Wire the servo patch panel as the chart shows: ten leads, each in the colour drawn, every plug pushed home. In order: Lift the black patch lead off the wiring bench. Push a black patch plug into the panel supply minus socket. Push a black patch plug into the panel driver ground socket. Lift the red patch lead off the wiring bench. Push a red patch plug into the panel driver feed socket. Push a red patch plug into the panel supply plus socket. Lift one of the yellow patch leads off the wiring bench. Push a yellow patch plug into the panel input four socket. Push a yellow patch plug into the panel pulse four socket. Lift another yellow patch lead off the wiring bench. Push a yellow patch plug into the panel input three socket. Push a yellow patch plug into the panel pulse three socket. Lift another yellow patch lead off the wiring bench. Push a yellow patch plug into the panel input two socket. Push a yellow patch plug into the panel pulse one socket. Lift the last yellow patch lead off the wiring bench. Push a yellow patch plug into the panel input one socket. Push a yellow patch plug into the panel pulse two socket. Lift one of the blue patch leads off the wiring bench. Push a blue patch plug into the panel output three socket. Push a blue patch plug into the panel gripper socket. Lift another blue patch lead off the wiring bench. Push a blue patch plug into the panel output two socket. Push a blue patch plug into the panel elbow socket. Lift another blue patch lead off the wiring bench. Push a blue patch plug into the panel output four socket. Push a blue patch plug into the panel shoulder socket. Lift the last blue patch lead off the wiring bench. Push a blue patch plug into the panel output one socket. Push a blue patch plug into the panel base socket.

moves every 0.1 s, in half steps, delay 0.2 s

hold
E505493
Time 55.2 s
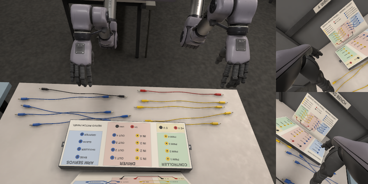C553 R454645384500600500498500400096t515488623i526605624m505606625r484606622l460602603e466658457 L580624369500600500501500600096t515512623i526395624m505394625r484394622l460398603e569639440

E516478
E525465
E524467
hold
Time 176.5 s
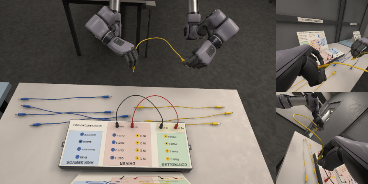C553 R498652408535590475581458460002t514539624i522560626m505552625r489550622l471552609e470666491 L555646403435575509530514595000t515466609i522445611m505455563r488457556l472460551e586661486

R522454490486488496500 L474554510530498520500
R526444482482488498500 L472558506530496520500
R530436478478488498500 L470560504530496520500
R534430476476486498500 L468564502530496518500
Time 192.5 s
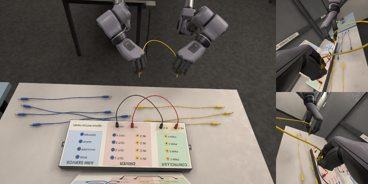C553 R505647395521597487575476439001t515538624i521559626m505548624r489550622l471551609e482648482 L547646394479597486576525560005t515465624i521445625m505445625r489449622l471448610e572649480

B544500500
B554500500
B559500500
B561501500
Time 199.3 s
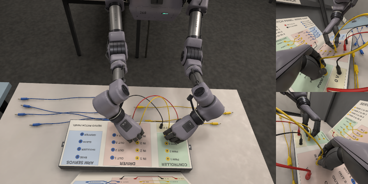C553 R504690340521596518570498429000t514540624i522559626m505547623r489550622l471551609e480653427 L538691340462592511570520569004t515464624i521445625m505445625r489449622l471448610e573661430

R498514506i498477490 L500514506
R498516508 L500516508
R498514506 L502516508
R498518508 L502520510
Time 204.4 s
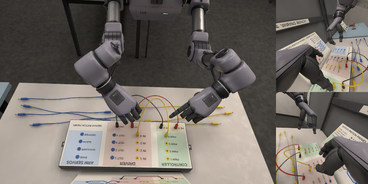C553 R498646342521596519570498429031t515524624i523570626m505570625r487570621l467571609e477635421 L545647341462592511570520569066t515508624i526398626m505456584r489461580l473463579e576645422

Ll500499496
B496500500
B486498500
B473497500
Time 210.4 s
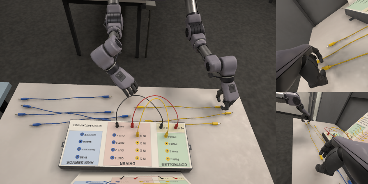C553 R497683398522595520574498433031t515524624i523570626m505570625r487570621l467571609e473648482 L616705387500600500473500596012t516473609i523435610m505457574r489460566l473462560e589663489

L502522500
L500512500
hold
hold
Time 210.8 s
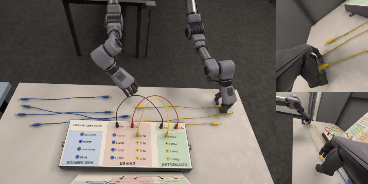C553 R497683398522595520574498433031t515524624i523570626m505570625r487570621l467571609e473648482 L616710387500600500472500596012t516473609i523435610m505457574r489460566l473462560e589662488

Lt500498500i500502500
Lt500494500i500505500
Lt500495500
Li500505500
Lt500498500i500505500
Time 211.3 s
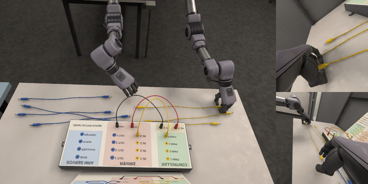C553 R497683398522595520574498433031t515524624i523570626m505570625r487570621l467571609e473648482 L616710387500600500472500596007t516469609i522438610m505457574r489460566l473462560e589663489

Li500505500
Lt500502499i500501499
Lt501495497i500506496m500500499r500500499l500500499
Lt502487493i499512492m500500497r500500497l500500497
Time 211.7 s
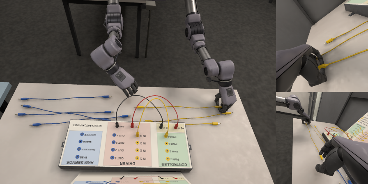C553 R497683398522595520574498433031t515524624i523570626m505570625r487570621l467571609e473648482 L616710387500600500472500596003t515468609i522443610m505457574r489460566l473462560e589663489

Lt503482491i499515490
L500498500m500500497r500500497l500500497
L502488500t504482491i499516490m500500497r500500497l500500498
L502472500m500500497l500500498
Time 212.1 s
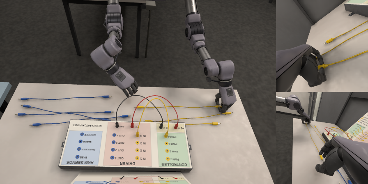C553 R497683398522595520574498433031t515524624i523570626m505570625r487570621l467571609e473648482 L616710387500600500472500596000t515466607i522445608m505456571r489459563l473462557e589663489

L498444500t504483492m500500497r500500497l500500498
L492420498498502502500m500500497l500499498
L478406496494506504500m500500497r500499497l500499498
L464400496490510508500
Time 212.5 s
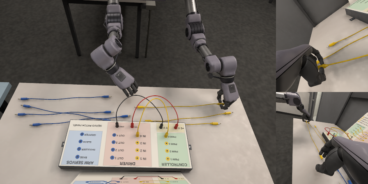C553 R497683398522595520574498433031t515524624i523570626m505570625r487570621l467571609e473648482 L615701387500600499472501596000t514465607i522445609m505456567r489459560l473462554e589663489

R500502500 L454406500488514510500m500500497r500499498l500499498
L448406504486516510500
L444408508486520510500i499517488m500499498r500499498
R502500500 L442410512486522510500
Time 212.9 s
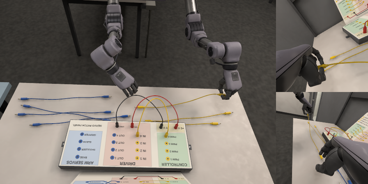C553 R497683398522595520574498433031t515524624i523570626m505570625r487570621l467571609e473648482 L607680386494599491480508598000t514465608i522444609m505456564r488458557l472461552e589662488

L440412516486522508500
R502502500 L440416520486524508500
R500502500 L438416526486526508500
R500502500 L436418532484528506500
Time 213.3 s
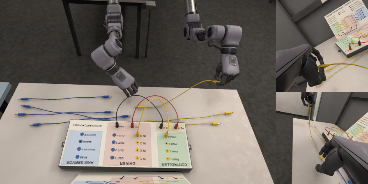C553 R497684398522595520574498433031t515524624i523570626m505570625r487570621l467571609e473648482 L594660389486597481495518598000t514465608i522445610m505455563r488457556l472461551e586662488

L436422538484528504500
R500502500 L436426542484530502500
R502502500 L436430546482532502500
R502502500 L436434550482532500500
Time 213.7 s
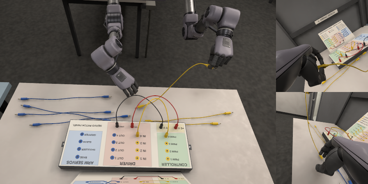C553 R497684398522595520574498433031t515524624i523570626m505570625r487570621l467571609e473648482 L580642397479594473514530594000t514465607i522445610m505455563r488457556l472461551e584662488

R504504500 L434438552482532498500
R504508498 L434446544482530498500
R508516496 L432452518484528498500
R514522494 L432456490488522500500
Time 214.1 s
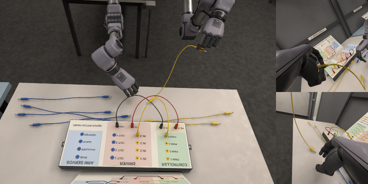C553 R497685398522595521574498433031t515524624i523570626m505570625r487570621l467571609e473648482 L568629406474590466533541585000t514465607i522444610m505455563r488457556l472461551e580662487

R514520494 L442460474492516502500
R510518496 L452462470494510502500
R506514498 L462468472496506502500
R506512498 L466474474496506504500
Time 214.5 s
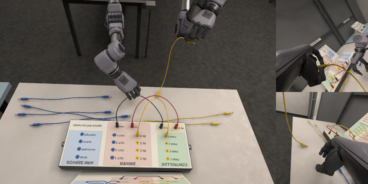C553 R500689397522595521574498433031t515524624i523570626m505570625r487570621l467571609e474647482 L553618405468587462547549573000t514465607i522444610m505455563r488457556l472461551e571656484

R506510498 L466476476496504502500
R506510498 L470478476496502502500
R504512500 L470480476498502502500
R506510500 L468480476498504500500
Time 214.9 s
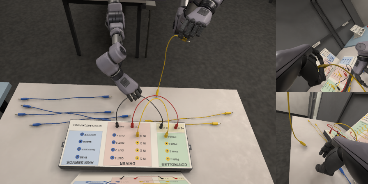C553 R502692397522595520574498433031t515524624i523570626m505570625r487570621l467571609e475646482 L545612400465585461549552570000t514465607i522444610m505455563r488457556l472461551e566649482

R506510498 L470482478
R504508498 L474486480
R504506500 L480492486
L486496492
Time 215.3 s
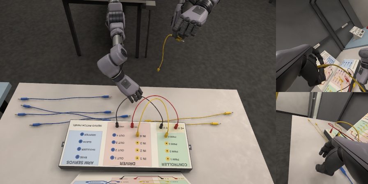C553 R503694397522595521574498432031t515524624i523570626m505570625r487570621l467571609e475645481 L538608395464585461550553569000t514465607i522444610m505455563r488457556l472461551e562643480

R502502500 L494498496
hold
hold
hold
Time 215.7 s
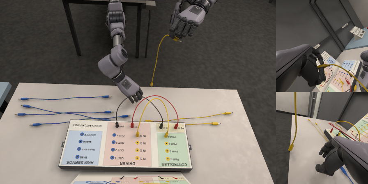C553 R503695397522595520574498432031t515524624i523570626m505570625r487570621l467571609e476645481 L536607393464585461550553569000t514465607i522444610m505455563r488457556l472461551e560640479

Lt506484492i499517487l500499499
hold
hold
hold
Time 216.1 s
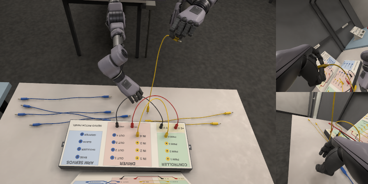C553 R503695397522595520574498432031t515524624i523570626m505570625r487570621l467571609e476645481 L536608393464585461550553569000t515465608i522445610m505455563r488457556l472460551e560640479

hold
hold
hold
hold
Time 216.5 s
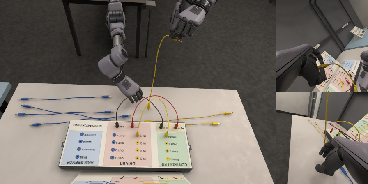C553 R503695397522595520574498432031t515524624i523570626m505570625r487570621l467571609e476645481 L536608393464585461550553569000t516465608i522445610m505455563r488457556l472460550e560640479

hold
hold
hold
hold
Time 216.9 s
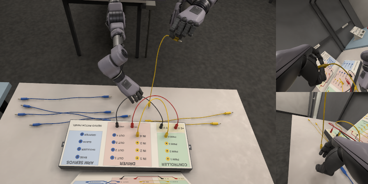C553 R503695397522595520574498432031t515524624i523570626m505570625r487570621l467571609e476645481 L536608393464585461550553569000t516465608i522445610m505455563r488457556l472460550e560640479

hold
hold
hold
hold
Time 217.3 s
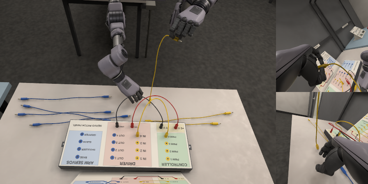C553 R503695397522595520574498432031t515524624i523570626m505570625r487570621l467571609e476645481 L536608393464585461550553569000t516465608i522445610m505455563r488457556l472460550e560640479

hold
hold
hold
hold
